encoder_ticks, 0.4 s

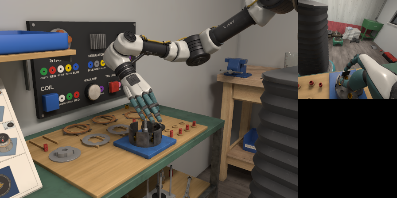R joints 10 54 91 100 -103 -55, 330 -385 127, -37 15 -92, 30 95 4, 61, tips 20 27 125, 21 66 125, 4 139 114, -16 134 108, -35 118 91. Torso joints 437. Base. Camera 843 270 405, -58 -77 -27, -80 60 1
2163,2665,3080,3185,871,1427,61,20,27,125,21,66,125,4,139,114,-16,134,108,-35,118,91,437,0,0,2048

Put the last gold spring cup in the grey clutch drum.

2165,2664,3074,3185,869,1422,61,20,26,125,21,66,126,4,139,114,-16,134,108,-34,118,91,437,4,-10,2002
